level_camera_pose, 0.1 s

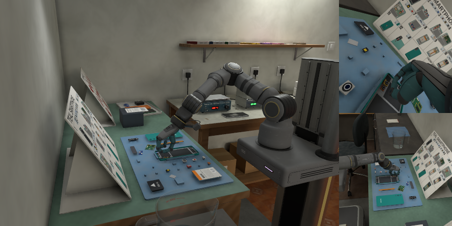R -13 427 851, -4 100 -2, -94 -4 -33, 0, tips 14 33 90, 16 42 91, 5 36 57. Base. Camera 452, 0 30 95, 100 -1 0
R497607463496600498406496467000t500500500i500500500m500500500 B500500500

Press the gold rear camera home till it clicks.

R501608462505600502406505467000t500496500i499506500m500500502
